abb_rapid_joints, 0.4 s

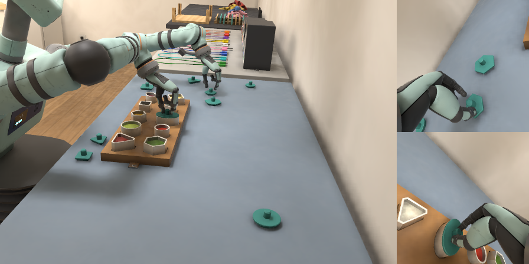R joints 131 31 -83 96 115 -116 145, 540 60 64, 2 -2 -100, 97 -25 2, 4, tips 14 27 105, 13 51 106, 6 37 57. L joints 73 82 -34 76 121 -83 5, 648 416 34, 0 0 -100, -88 48 0, 15, tips 13 -20 105, 13 -59 105, 5 -37 62. Torso joints 96. Base. Camera 702 -926 463, -6 90 -42, 99 9 5
T_ROB_R: MoveAbsJ [131.2,30.6,-83.4,95.6,114.5,-115.9,144.8], vmax, fine, tool0;
T_ROB_R: g_MoveTo 3.6;
T_ROB_R: Set_thumb [13.6,27.5,104.7];
T_ROB_R: Set_index [13.4,50.6,105.7];
T_ROB_R: Set_middle [5.8,36.7,57.0];
T_ROB_L: MoveAbsJ [73.3,82.1,-34.1,75.6,121.4,-82.6,5.2], vmax, fine, tool0;
T_ROB_L: g_MoveTo 14.7;
T_ROB_L: Set_thumb [12.9,-20.4,104.6];
T_ROB_L: Set_index [13.0,-58.7,105.0];
T_ROB_L: Set_middle [5.3,-36.6,62.3];
Set_torso [96.0];
Set_base [0.0,0.0,0.0];

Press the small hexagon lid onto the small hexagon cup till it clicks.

T_ROB_R: MoveAbsJ [131.1,30.6,-83.4,95.7,114.4,-115.9,144.8], vmax, fine, tool0;
T_ROB_R: g_MoveTo 11.4;
T_ROB_R: Set_thumb [13.2,20.1,104.5];
T_ROB_R: Set_index [13.0,56.7,105.6];
T_ROB_R: Set_middle [5.7,36.7,58.0];
T_ROB_L: MoveAbsJ [71.9,81.8,-34.0,76.0,120.6,-81.1,4.5], vmax, fine, tool0;
T_ROB_L: g_MoveTo 4.2;
T_ROB_L: Set_thumb [12.9,-28.4,104.6];
T_ROB_L: Set_index [13.1,-52.0,105.1];
T_ROB_L: Set_middle [5.3,-36.6,62.4];
Set_base [-0.1,0.0,0.0];
